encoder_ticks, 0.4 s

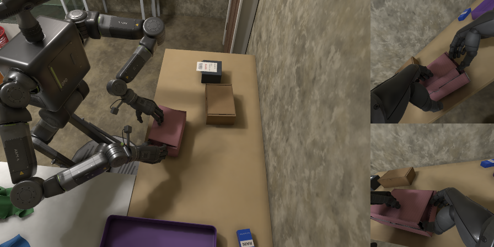R joints 35 47 -53 108 53 -39 63, 463 -82 86, -7 72 -69, 100 4 -5, 50, tips 17 14 124, 21 78 126, 4 80 125, -13 80 122, -27 82 109. L joints 89 17 -111 121 37 -93 118, 396 16 109, 12 1 -99, -99 -11 -12, 75, tips 15 -4 125, 21 -93 126, 4 -95 125, -12 -94 121, -27 -93 108. Torso joints 321. Base. Camera 743 -601 1053, -16 56 -81, 96 29 1
2452,2580,1449,3281,2656,1609,2769,50,17,14,124,21,78,126,4,80,125,-13,80,122,-27,82,109,3063,2237,790,3429,2474,991,3394,75,15,-4,125,21,-93,126,4,-95,125,-12,-94,121,-27,-93,108,321,0,0,2048

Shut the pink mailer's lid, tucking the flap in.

2445,2577,1442,3274,2645,1613,2761,48,2,16,123,20,80,125,4,80,125,-13,81,122,-27,82,109,3062,2236,794,3430,2482,990,3394,80,15,0,124,21,-94,125,4,-94,125,-12,-94,121,-27,-96,107,320,0,0,2048
